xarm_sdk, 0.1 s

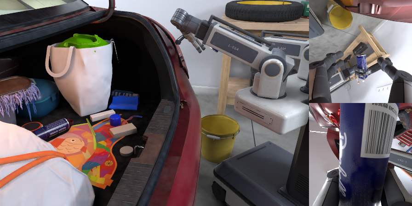R 484 74 911, -9 95 30, -89 6 -46, 0, tips 0 -5 143, 12 2 140, -12 0 142. L 470 240 881, 35 -71 -61, 87 1 49, 81, tips 0 50 145, 12 -48 147, -12 -49 146. Camera -618 1126 1193, 78 -45 -43, -51 -86 -2
right.set_servo_cartesian([483.5, 74.0, 911.1, -57.2, 56.8, 33.4])
right.set_gripper_position(0)
right.move_thumb(0.0, -4.6, 142.9)
right.move_index(11.5, 2.0, 139.5)
right.move_middle(-11.5, -0.2, 141.5)
left.set_servo_cartesian([470.3, 240.4, 881.2, 141.3, 38.4, 64.4])
left.set_gripper_position(545)
left.move_thumb(0.0, 49.6, 145.4)
left.move_index(11.5, -47.9, 146.9)
left.move_middle(-11.5, -48.6, 146.5)

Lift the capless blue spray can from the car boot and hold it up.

right.set_servo_cartesian([483.3, 74.3, 911.6, -57.6, 56.8, 33.2])
right.move_thumb(0.0, 5.8, 138.3)
right.move_index(11.5, -5.2, 136.3)
right.move_middle(-11.5, -10.9, 134.7)
left.set_servo_cartesian([482.4, 188.5, 877.2, 140.9, 47.4, 60.7])
left.move_thumb(0.0, 49.4, 145.4)
left.move_index(11.5, -48.3, 146.9)
left.move_middle(-11.5, -48.0, 146.9)
